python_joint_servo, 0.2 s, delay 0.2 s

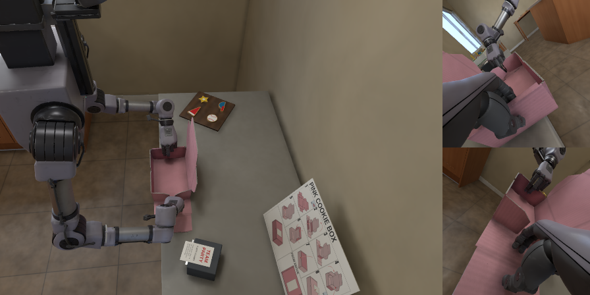R joints -14 12 88 -128 64 89, 320 -152 18, 8 -1 -100, 27 96 1, 52, tips 15 14 124, 24 80 126, 5 80 125, -11 40 66, -27 38 60. L joints -3 15 78 -119 85 73, 338 163 46, 1 -15 -99, 8 99 -14, 5, tips 15 -32 124, 21 -53 122, 5 -53 121, -12 -45 57, -28 -40 51. Torso joints 579. Base. Camera 267 -819 1252, 22 61 -76, 97 -24 8
right.servo_j([-0.243, 0.206, 1.534, -2.242, 1.121, 1.558])
right.gripper.move(0.052)
right.move_thumb(0.015, 0.014, 0.124)
right.move_index(0.024, 0.080, 0.126)
right.move_middle(0.005, 0.080, 0.125)
right.move_ring(-0.011, 0.040, 0.066)
right.move_little(-0.027, 0.038, 0.060)
left.servo_j([-0.046, 0.264, 1.355, -2.081, 1.475, 1.278])
left.gripper.move(0.005)
left.move_thumb(0.015, -0.032, 0.124)
left.move_index(0.021, -0.053, 0.122)
left.move_middle(0.005, -0.053, 0.121)
left.move_ring(-0.012, -0.045, 0.057)
left.move_little(-0.028, -0.040, 0.051)
torso.move(0.579)
base.move(0.000, 0.000, 0.000)

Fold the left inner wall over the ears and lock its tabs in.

right.servo_j([-0.244, 0.202, 1.495, -2.220, 1.100, 1.518])
right.gripper.move(0.051)
right.move_index(0.023, 0.082, 0.126)
right.move_middle(0.005, 0.081, 0.126)
right.move_ring(-0.011, 0.040, 0.067)
left.servo_j([-0.040, 0.276, 1.268, -1.997, 1.449, 1.235])
left.gripper.move(0.000)
left.move_thumb(0.019, -0.060, 0.112)
left.move_index(0.021, -0.049, 0.120)
left.move_middle(0.005, -0.048, 0.119)
left.move_ring(-0.012, -0.043, 0.057)
left.move_little(-0.028, -0.041, 0.051)
torso.move(0.577)
